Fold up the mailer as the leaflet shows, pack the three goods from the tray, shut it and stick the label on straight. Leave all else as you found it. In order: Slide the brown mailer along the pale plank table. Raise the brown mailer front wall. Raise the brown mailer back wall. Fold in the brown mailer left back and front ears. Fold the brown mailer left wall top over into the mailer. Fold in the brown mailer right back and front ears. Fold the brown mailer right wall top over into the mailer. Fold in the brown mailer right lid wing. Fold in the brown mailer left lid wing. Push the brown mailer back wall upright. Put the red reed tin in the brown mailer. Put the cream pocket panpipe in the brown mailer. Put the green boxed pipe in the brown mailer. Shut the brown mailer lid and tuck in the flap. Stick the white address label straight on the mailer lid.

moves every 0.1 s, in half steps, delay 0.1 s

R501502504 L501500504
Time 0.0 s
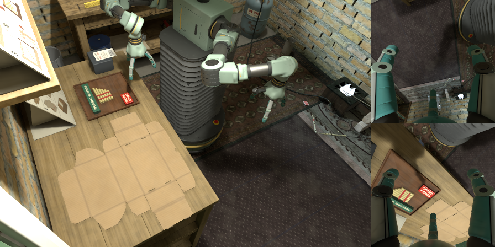C552 R457721508500600500568500427142t500418647i571541647m429541647e420672567 L609719451500600500431500573142t500582647i571459647m429459647e541675454

B500502500
B501507498
B502514497
B503521495
B504527494
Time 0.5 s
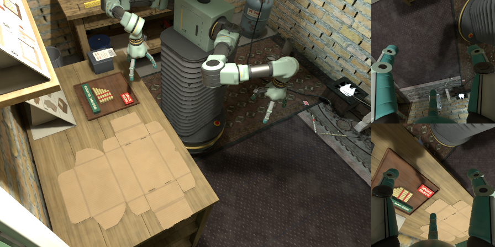C552 R458721506500600500568500427142t500418647i571541647m429541647e422672565 L610718448500600500432500573142t500582647i571459647m429459647e543675451

B506533492
B507539491
B507545489
B507550488
B508554488
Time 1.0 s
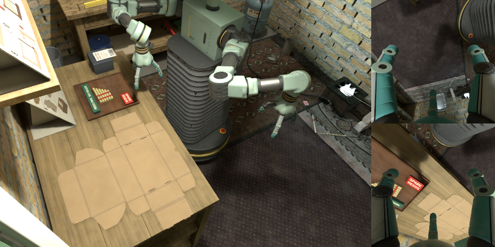C552 R467721491500600500565500424142t500418647i571541647m429541647e432672553 L617719428500600500434500575142t500582647i571459647m429459647e549675435

L502504500 B509558488
B510561486
B511564484
B511565484
B510565485
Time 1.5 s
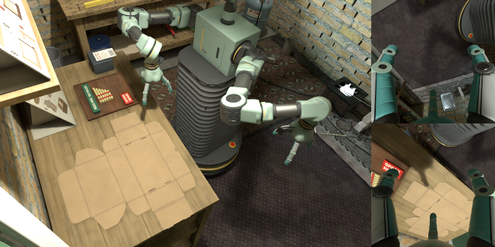C552 R480722466500600501561500421142t500418647i571541647m429541647e448672532 L627719396500600501439500579142t500582647i571459647m429459647e559675408

B510565485
B510564485
B510563485
B510561486
B510558487
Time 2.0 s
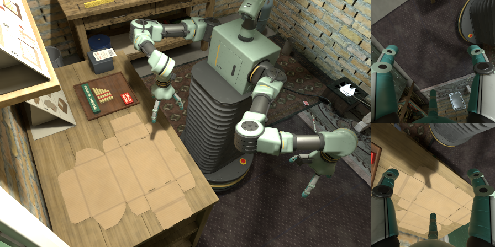C552 R493721441500600500557500418142t500418647i571541647m429541647e464672508 L636719363500600500443500582142t500582647i571459647m429459647e568675378

B509555488
B508551488
B507546489
R495502507 B507540490
B505534492
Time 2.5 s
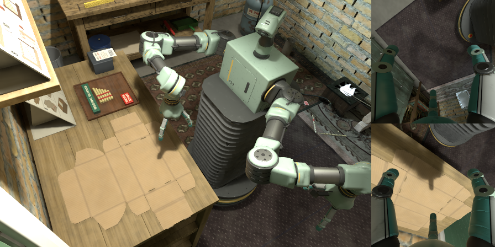C552 R502722420500600501553500415142t500418647i571541647m429541647e477672488 L641719335500600501447500585142t500582647i571459647m429459647e574675353

B504528494
B503521495
B502515497
B501508498
hold
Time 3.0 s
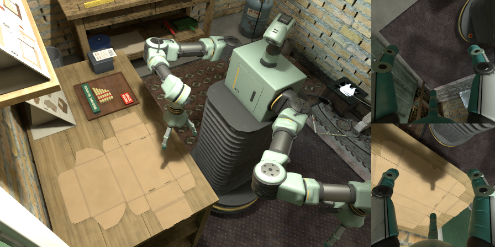C552 R506721410500600501551500414142t500418647i571541647m429541647e483671477 L644719323500600501448500586142t500582647i571459647m429459647e577675340

hold
hold
hold
hold
hold
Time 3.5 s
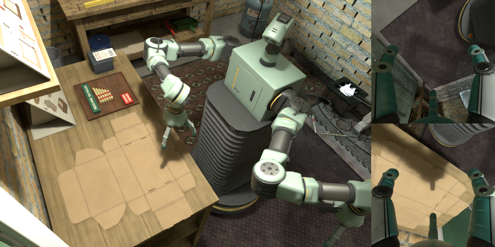C552 R506721411500600500551500414142t500418647i571541647m429541647e483672476 L643719323500600500448500586142t500582647i571459647m429459647e577675340

hold
hold
hold
R502494502e501490496 L502494502e498490502
R502484502e501478496 L502484502e498478502
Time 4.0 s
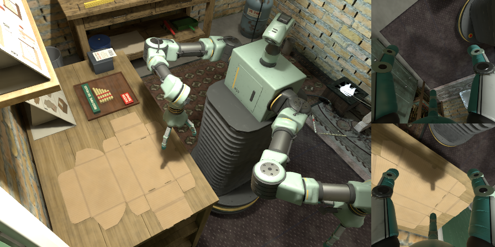C552 R506721411500600500551500414142t500418647i571541647m429541647e483672476 L643719323500600500448500586142t500582647i571459647m429459647e577675340

R502468502e502462498 L502468502e496462502
R501456504e502448498 L501454504e496450502
R501442504e504438498 L501442504e497438504
R501438504e504436498 L501438504e497436504
R501442504e504440498 L500442502e497438504
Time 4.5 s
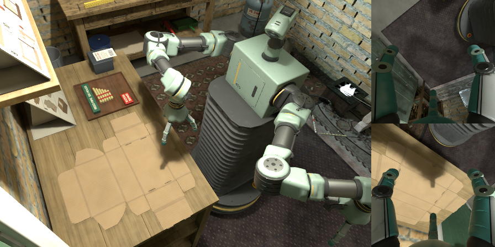C552 R506712410500600500551500414142t500418647i571541647m429541647e483664476 L643710323500600500448500586142t500582647i571459647m429459647e578668340

R500450502e502446498 L500450502e496444502
R500450502e502444498 L500450502e496444502
R500450502e502442498 L501448504e496444502
R502448504e502442498 L501448504e496442502
R502448504e502442498 L502446504e496442502
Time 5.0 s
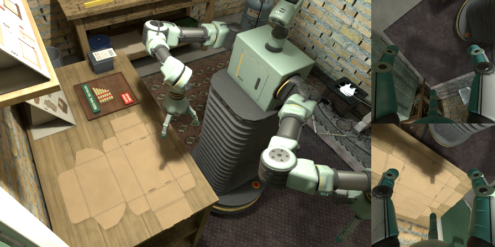C552 R506700410500600500551500414142t500418647i571541647m429541647e483652476 L643698323500600500448500586142t500582647i571459647m429459647e578656340

R502446504e502440498 L502446504e496440502
R501446504e502440498 L502446504e496440502
R501446504e502440498 L501446504e496440502
R501446504e502440498 L501446504e496440502
R501452504e501444496 L501450504e496444502
